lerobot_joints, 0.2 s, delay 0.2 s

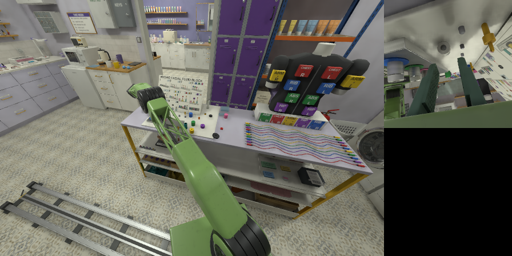R joints -19 67 43 -30 109 -39, 1006 201 897, -40 -64 -66, 85 -53 0, 33. Torso joints 564. Base. Head -16 40. Camera 22 172 1495, 74 -21 -64, -27 -96 0
{"j1.pos": -18.9, "j2.pos": 66.9, "j3.pos": 43.3, "j4.pos": -30.3, "j5.pos": 108.6, "j6.pos": -38.8, "grip.pos": 32, "t1.pos": 563.8, "forward.pos": 0.0, "left.pos": 0.0, "turn_left.pos": 0.0, "pan.pos": -15.6, "tilt.pos": 39.9}

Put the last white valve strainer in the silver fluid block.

{"j1.pos": -18.9, "j2.pos": 68.3, "j3.pos": 43.6, "j4.pos": -29.9, "j5.pos": 107.2, "j6.pos": -37.8, "grip.pos": 32, "t1.pos": 563.9, "forward.pos": 0.0, "left.pos": 0.1, "turn_left.pos": 0.0, "pan.pos": -15.7, "tilt.pos": 39.9}
